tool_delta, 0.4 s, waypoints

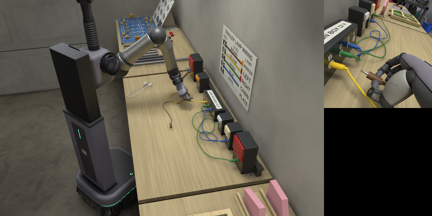R 131 969 1417, 53 85 -3, -6 0 -100, 1, tips 14 29 90, 16 47 91, 6 38 52, -9 35 48. Base. Camera 1845, -2 59 81, 100 4 0

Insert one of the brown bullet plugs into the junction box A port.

R525470542511500482499t504522485i505480484m500500500r500499501 B500500500
